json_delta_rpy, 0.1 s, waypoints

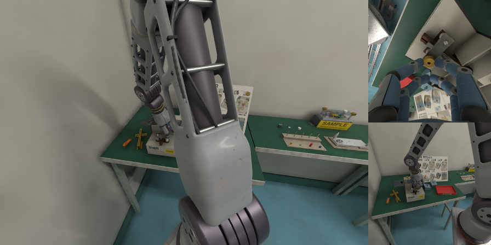R 669 -243 929, -10 -27 -96, 94 -33 0, 18, tips 19 -18 146, 18 16 146, -18 6 142, -18 -7 142. Base. Head -50 37. Camera 270 123 1388, 51 -62 -60, -77 -64 0

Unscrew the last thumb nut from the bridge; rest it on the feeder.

{"arm": {"position": {"x": 10.2, "y": -0.4, "z": -0.2}, "rotation": {"roll": -0.4, "pitch": 0.0, "yaw": 39.1}, "grip": 0.03, "thumb": {"thumb_x": -0.2, "thumb_y": 11.3, "thumb_z": -4.2}, "index": {"index_x": 0.0, "index_y": -15.8, "index_z": -6.1}, "middle": {"middle_x": 0.0, "middle_y": -5.2, "middle_z": -2.4}, "ring": {"ring_x": 0.0, "ring_y": 4.3, "ring_z": -1.9}}, "base": {"forward": -0.1, "left": 0.2, "turn_left": 0.0}, "head": {"pan": 0.9, "tilt": 0.1}}
